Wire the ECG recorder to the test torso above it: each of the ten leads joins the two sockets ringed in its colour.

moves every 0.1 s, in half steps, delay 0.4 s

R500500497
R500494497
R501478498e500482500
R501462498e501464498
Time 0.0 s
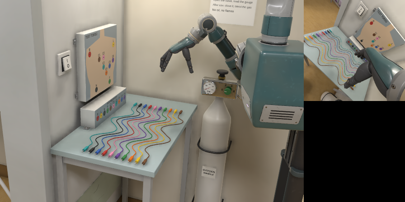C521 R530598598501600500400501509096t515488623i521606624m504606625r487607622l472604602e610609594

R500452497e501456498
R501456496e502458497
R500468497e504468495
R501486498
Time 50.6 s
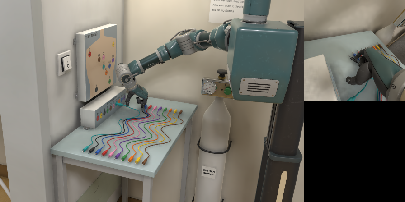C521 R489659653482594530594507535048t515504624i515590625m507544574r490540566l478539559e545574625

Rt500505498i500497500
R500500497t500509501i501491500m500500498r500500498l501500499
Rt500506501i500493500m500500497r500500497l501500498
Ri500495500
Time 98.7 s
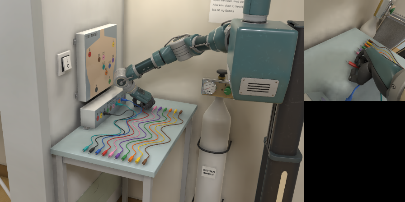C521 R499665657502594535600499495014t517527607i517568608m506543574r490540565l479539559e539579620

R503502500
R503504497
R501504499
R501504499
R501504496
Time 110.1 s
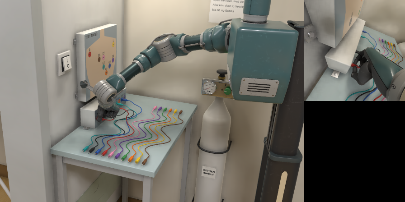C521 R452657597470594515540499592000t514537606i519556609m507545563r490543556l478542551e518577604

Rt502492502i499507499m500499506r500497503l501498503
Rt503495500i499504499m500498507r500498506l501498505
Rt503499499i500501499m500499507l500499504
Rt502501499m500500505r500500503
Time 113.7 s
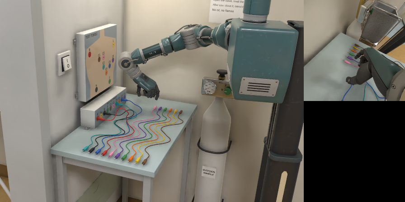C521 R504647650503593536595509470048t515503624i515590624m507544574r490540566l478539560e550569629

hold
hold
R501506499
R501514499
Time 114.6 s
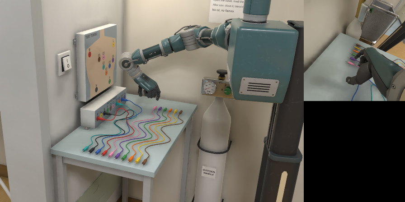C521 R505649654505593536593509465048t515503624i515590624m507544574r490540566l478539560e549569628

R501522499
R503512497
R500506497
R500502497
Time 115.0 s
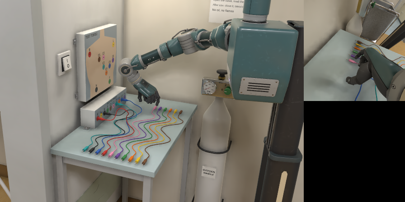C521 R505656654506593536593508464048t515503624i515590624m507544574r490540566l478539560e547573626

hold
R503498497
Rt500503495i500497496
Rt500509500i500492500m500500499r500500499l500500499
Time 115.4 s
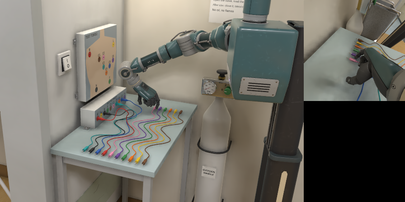C521 R505659654505593536593508464048t515503624i515590624m507544574r490540566l478539560e546575625

R501500499t499500500i500499497m499500500r499500500l501500500
Rt500503498i500499500
R501502499t500505496i500496499m500500499r500500499l500500499
R503504500t500507497i500494500m500500498r500500498
R501508501499500499500t500503499i500496500m500500498l500500498
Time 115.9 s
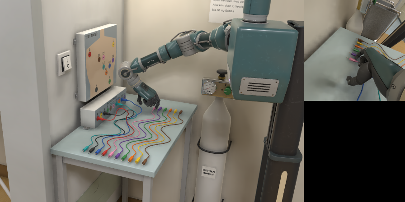C521 R505659654505593536593508464042t515507622i515586622m507544574r490540566l478539559e546575625

R501512501497500497500r500501498
R501514501499500496500m500500499
R503512503499500496500t500501500i500498500
R503514503499500496500t500503500i500497500m500500498r500500499l501500499
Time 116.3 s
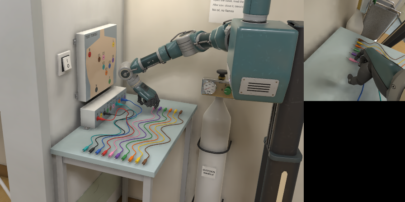C521 R505660654505593536593508464035t515513620i515582622m506544573r490540565l478539559e545575625

R503518503499498496500t500503499
R501518504499498496500t501503499i501496500r500500499l500501499
R501518504499500496500t501503499i501496500
R501518504t500504499i501495500m500500499r500500499
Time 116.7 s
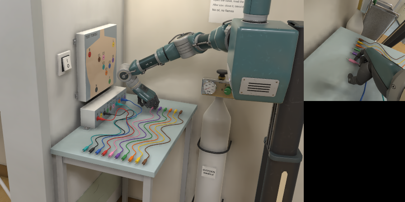C521 R505662655508593535593505464033t515514620i515580621m506544571r490541563l478539557e542577623

Rt501513492i502483490
R504516501501498501500t501518483i503478482l501500499
Rt501515485m500500499r500501499
Rt500501497i501497498m500500505r500500505l501498503
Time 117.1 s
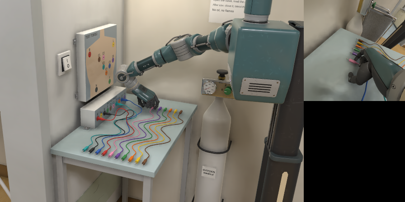C521 R506662655513594532593500464028t516518618i516579620m506544570r490541562l478540556e538579620

Rt500493502i499507503r500499505
Rt498490503i498509503m500499504r500499503
Rt500494501i499506501m500500502r500500501l500500501
Rl500501501
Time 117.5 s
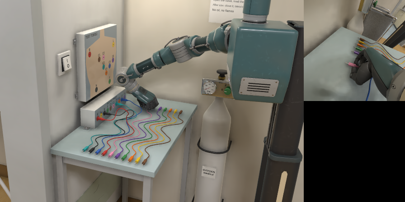C521 R506665656513594532593499464001t518535604i519559604m506544569r490541561l479540555e538581619

R503500497
R504502499
R504502499
R501504499
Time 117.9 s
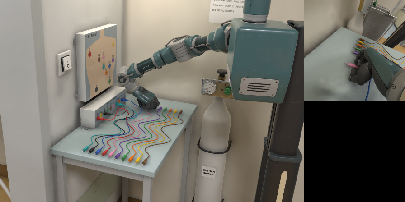C521 R506665656513594533593500464012t517527607i517567608m506543574r490540566l479538559e539580620

R503504497
R503506497
R503498497t499500500
hold
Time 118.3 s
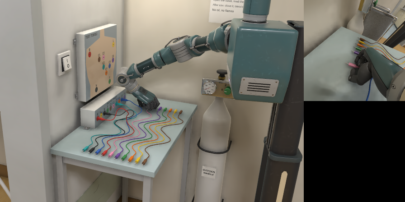C521 R506665656513594533593500464014t518526607i517567608m506544574r490540566l479539560e539581619

hold
hold
hold
hold
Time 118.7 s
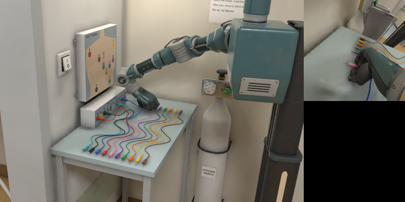C521 R506666656513594533593500464014t518526606i518567608m506544574r490540566l479539560e538581619

Rt500505500i500495500
hold
Ri500495500
Ri501495500
Rt500501500i501494500
Rt500502500i501494500
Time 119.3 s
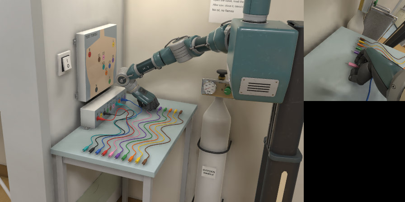C521 R506666656513594533593500464010t517529606i517565608m506544574r490540566l479539560e538581619

Rt500503500i500494500
Rt500504500i500497500
Rt500502499i500497498m500500499
Rt501508495i502492494m500500497r500500497l500500498
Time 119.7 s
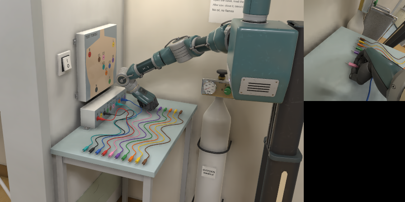C521 R506666656513594533593500464004t517532606i519558608m506544574r490540566l479539560e538581619

Rt502513492i503486490
Rt502512493i503488492m500500497r500500497l501500497
R503496497t501507497i501493497m500500497r500500497
Rt500504498i501495498m500500497r500500497l501501497
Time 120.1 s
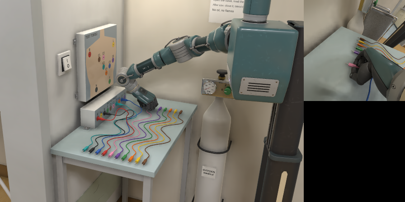C521 R506666656513594533593500464001t517533607i518556608m506543574r490540566l479539560e538581619

Rm500500497r500500497
Rm500500497r500500497l500500498
Rm500500497l500500498
Rm500500497r500501497l500500498
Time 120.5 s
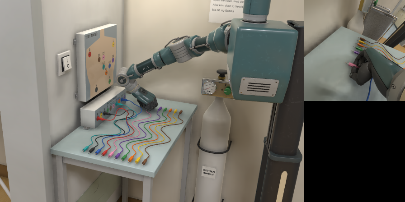C521 R506666656513594533593500464000t518534606i519555607m506544570r490540562l479539556e538581619

hold
Rm500501498l500501498
hold
Rr499501499l500501499
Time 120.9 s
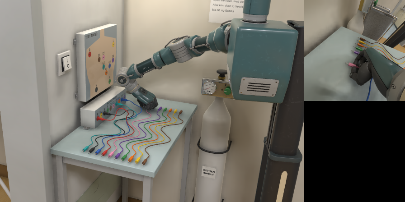C521 R506666656513594533593500464000t518534606i519556608m506544566r490540559l479540553e538581619

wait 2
R503492497
R504486496
R503472497501494499500
R500462494501486499500
R496454490503476497500
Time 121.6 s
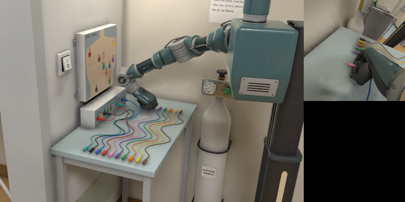C521 R506666656513594533593500464001t518534606i519556608m506545563r490542556l478541551e538581619

R493454482504470496500
R487458479506466494500
R486464477506464494500
R485472473506462494500
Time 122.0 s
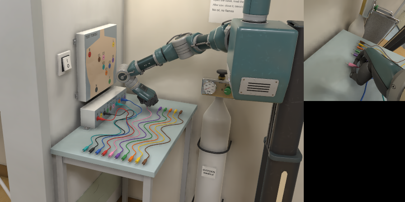C521 R506660655511593534596499470001t518534606i519556608m506545563r490542556l478541551e541578622

R485476473507462496500
R485482473507462493500
R483484472507464493500
R481488469506464494500
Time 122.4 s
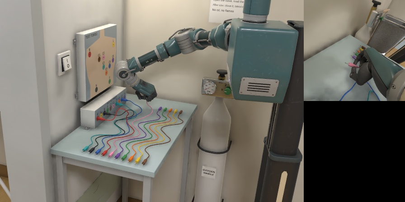C521 R502652652506592539600496495001t518534606i519556608m506545563r490542556l478541551e544572625

R482490470506462494500
R481494472506462494500
R481496472506462494500
R479498470506462494500
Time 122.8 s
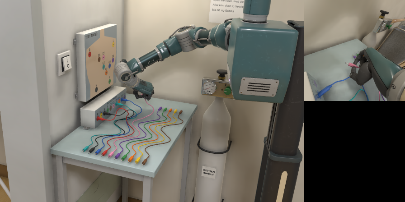C521 R498649646499590544597491521001t518534606i519556608m506545563r490542556l478541551e544570626

R479500470507462496500
R479502470507462496500
R478504471506462494500
R475510471506462494500
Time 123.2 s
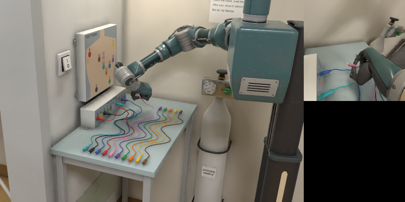C521 R494648641490588546587486546001t518534606i519556608m506545563r490542556l478541551e543569625

R473514473506464494500
R475518474506466494500
R473522479504470496500
R475526486503478497500
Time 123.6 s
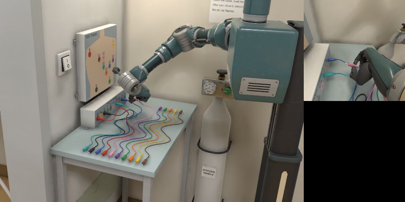C521 R488649635481587546571480568001t518534606i519556608m506545563r490542556l478541551e541569624

R477526491503484497500
R483522497503490500500
R487516498
R494510500500498500500
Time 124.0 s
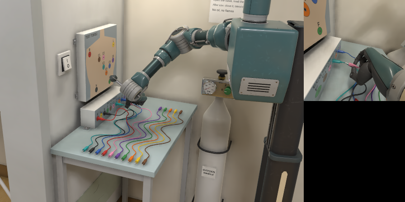C521 R482653631474586543553475581001t518534606i519556608m506545563r490542556l478541551e538571622

R499504499
R501500499
hold
hold
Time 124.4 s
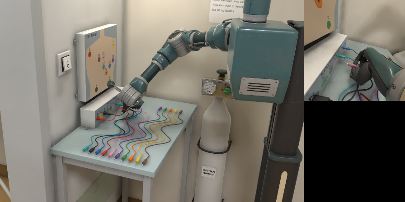C521 R478657631472586543548473584001t518534606i519556608m506545563r490542556l478541551e535574620

R490496501499500493500
R480494505496498487500
R473494507495498483500
R477494508495498483500
R483496505497498489500
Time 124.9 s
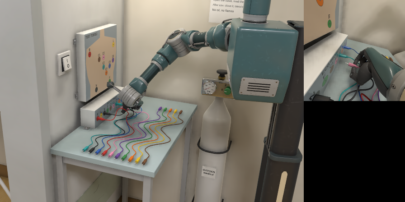C521 R478658631472586543547473584001t518534606i519556608m506545563r490542556l478541551e535574619

R489498503
R493498501
R494498503
R496496499
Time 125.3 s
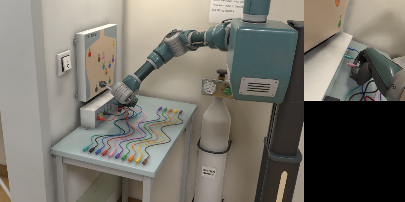C521 R473657633482590539543471586001t518534606i519556608m506545563r490542556l478541551e531573617

R497496497
R499494496
hold
R497496497
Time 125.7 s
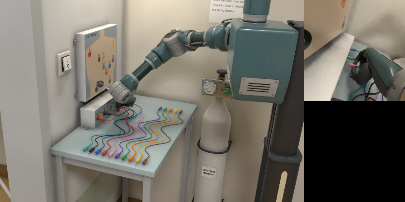C521 R471657634483590539542471586001t518534606i519556608m506545563r490542556l478541551e530573616

R497500500
R496500501
R496500501t500506496i501493496m500500499r500501500l500501500
Rt501508495i502491495
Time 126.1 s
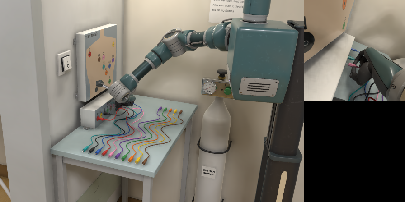C521 R471657633483590539542471586001t518534606i519556608m506545563r490542556l478541551e530573616

R496500499t502509494i502490494
Rt502511494i502489493
R497498500t502512493i502487492
hold
